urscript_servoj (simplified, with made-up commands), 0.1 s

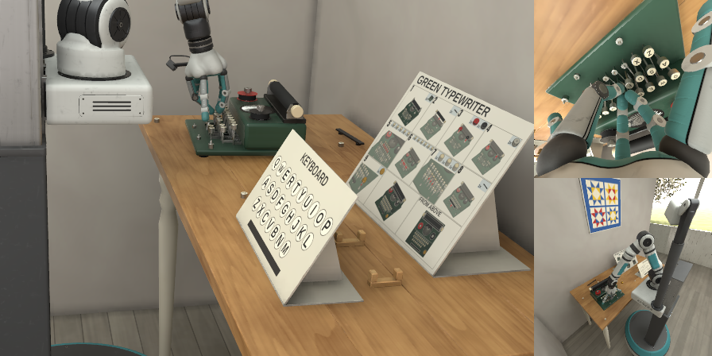R joints -49 18 133 -31 24 81, 374 284 84, 26 -2 -97, 96 -7 26, 5, tips 0 -10 147, 113 -36 129, 7 8 147, -7 9 147, -112 -36 130. Torso joints 669. Base. Camera -42 -1616 580, 27 91 -33, 96 -26 7
servoj([-0.8569, 0.3104, 2.3126, -0.5426, 0.4129, 1.4158])
rq_move(246)
set_thumb([0.000, -0.010, 0.147])
set_index([0.113, -0.036, 0.129])
set_middle([0.007, 0.008, 0.147])
set_ring([-0.007, 0.009, 0.147])
set_little([-0.112, -0.036, 0.130])
set_torso([0.669])
set_base([0.000, 0.000, 0.0000])

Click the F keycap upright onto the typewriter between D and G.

servoj([-0.8715, 0.3437, 2.2870, -0.5532, 0.4103, 1.4422])
rq_move(249)
set_thumb([0.000, -0.010, 0.146])
set_index([0.112, -0.037, 0.129])
set_middle([0.006, 0.008, 0.146])
set_ring([-0.005, 0.008, 0.146])
